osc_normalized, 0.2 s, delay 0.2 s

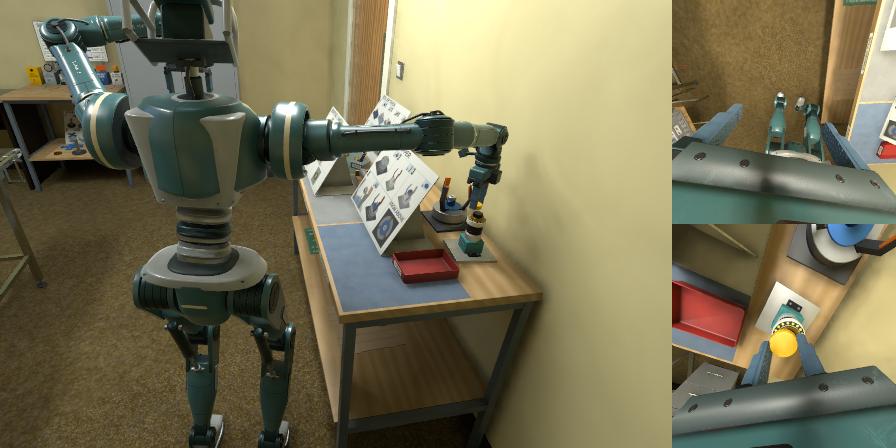R 241 -739 178, 0 0 -100, 78 -62 0, 36. L 382 167 420, 0 0 -100, 0 -100 0, 110. Base. Camera -831 -373 684, 87 5 -50, 7 -100 3

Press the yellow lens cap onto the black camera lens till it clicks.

[0.002, -0.003, -0.040, -0.008, -0.007, -0.018, 1.00, 0.000, 0.000, 0.000, 0.000, 0.000, 0.000, -1.00, 0.000, 0.000, 0.000]
